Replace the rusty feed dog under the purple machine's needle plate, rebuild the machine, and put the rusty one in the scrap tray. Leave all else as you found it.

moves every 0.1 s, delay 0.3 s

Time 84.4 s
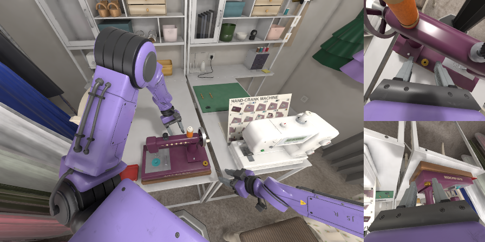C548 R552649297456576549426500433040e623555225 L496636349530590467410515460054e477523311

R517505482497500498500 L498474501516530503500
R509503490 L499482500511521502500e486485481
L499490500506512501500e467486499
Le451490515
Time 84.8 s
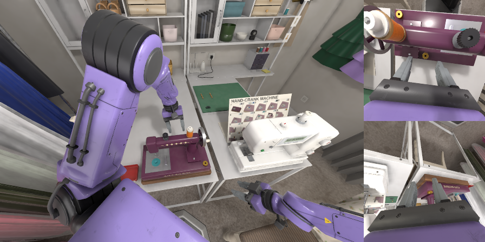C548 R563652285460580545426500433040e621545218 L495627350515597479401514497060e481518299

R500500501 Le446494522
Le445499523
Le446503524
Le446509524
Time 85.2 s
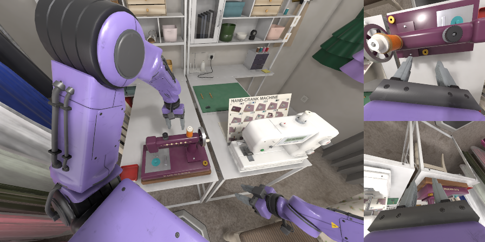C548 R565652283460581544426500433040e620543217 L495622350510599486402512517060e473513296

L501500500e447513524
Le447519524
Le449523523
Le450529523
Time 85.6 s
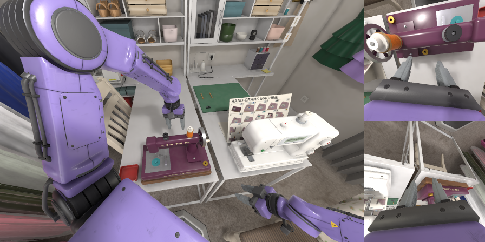C548 R566653283460581544426500433040e620543217 L495622350510599486402512517060e455513304

Le451534523
Le453539523
L501500500e457544522
Le461548521
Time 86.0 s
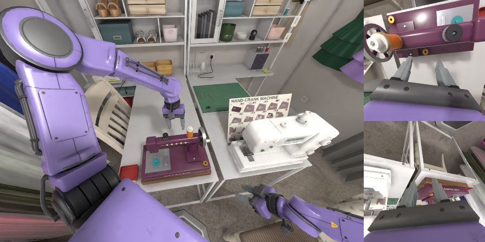C548 R566652283460581544426500433040e620543217 L495622350510599486402512517060e438520311

Le466551519
L500499500501501500503e471550516
L500492500505508500500e478536509
L500482499509518500500e485520502
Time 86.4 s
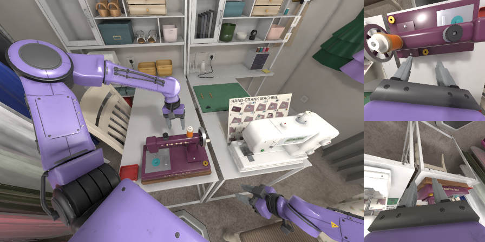C548 R566652283461581544426500433040e620543217 L495622350510599486402512517060e424533319

L502474497513527499500e488508497
L504469494514531499500e490504495
L505468492514533497500
L506467490513533496500
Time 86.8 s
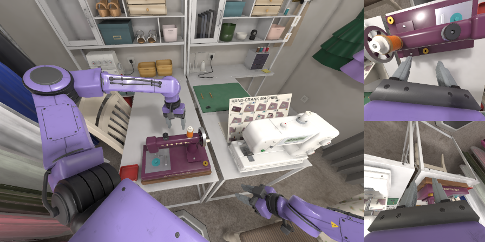C548 R566652283460581544426500433040e620543217 L495620350509599490404511524063e416547322

L507466489512534494500
L509465486510534493500
L511467483509534492500
L512470481508534492500
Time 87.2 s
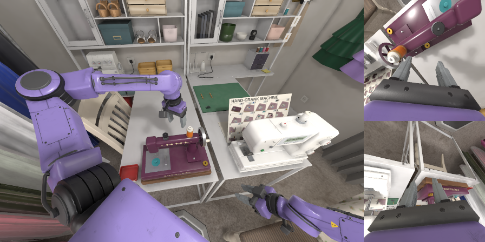C548 R566652283460581544426500433040e620543217 L496610348510599502419507558063e411548321

L512480481508534491500
L511492481507533491500
L510516483506528492500
L507541487504522494500
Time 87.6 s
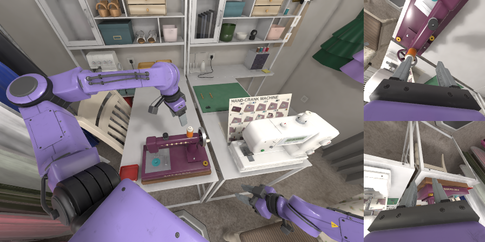C548 R566652283460581544426500433040e620543217 L500599343521597508448504585063e407550318

L505562492503514496500
L502570496
L501567498
L499558499
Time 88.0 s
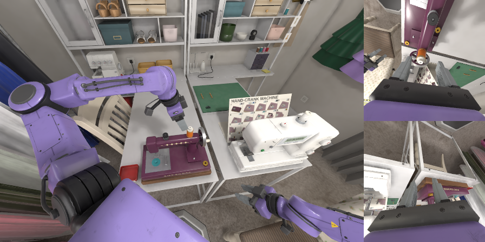C548 R566652283460581544426500433040e620543217 L503601337532595506480501598063e404556318

L499543499
L499530500
L500517500
L500508500500500500460
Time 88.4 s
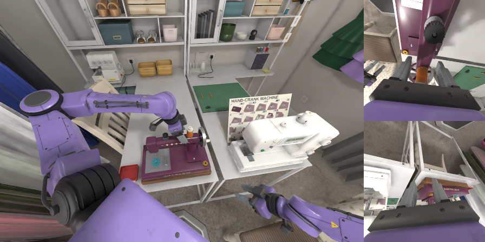C548 R566652283461581544426500433040e620543217 L504623336534594505487500599063e403562319

L500503500500500500460
L500500500500500500490
L500500500500500500490
L500500500500500500490
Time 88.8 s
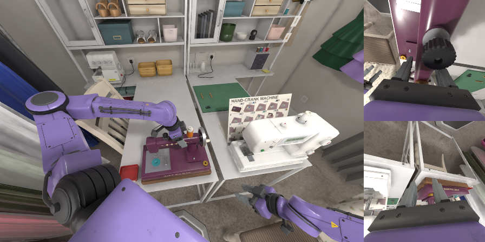C548 R566652283461581544426500433040e620543217 L504631336534594505486500599046e404563320

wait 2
L500491500
L500480500
L500467500
L500455503
L497452514
L495462530
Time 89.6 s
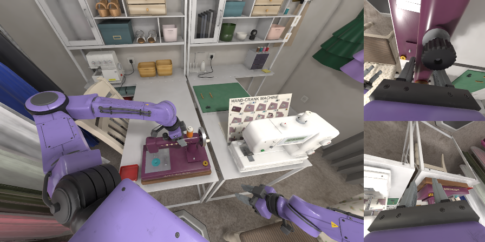C548 R566652283460581543426500433040e620543216 L504630335534594505486500599046e403563319

R500500498 L493477547
L492491557501499499500e507500506
L491497560e511500509
L491498560e513497510
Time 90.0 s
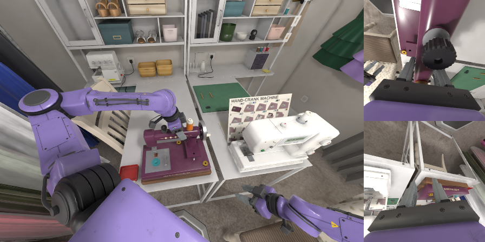C548 R566652283460581544426500433040e620543217 L503618339533594504487501599046e403561319

L491499558e516494511
L491502557
L491512552
L493522545
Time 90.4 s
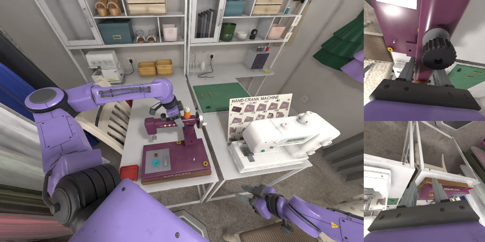C548 R566653282461581543426500433040e620543216 L500619358534594503487501599046e406561320

L495535531
L497543517
L499546506
L499544500
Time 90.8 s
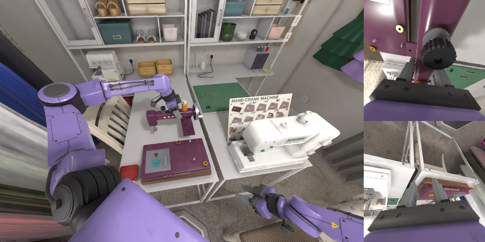C548 R566652282461581543426500433040e620542216 L498625376534594504487501599046e412559324

L500533498
L500522498
L500512498
L500507498
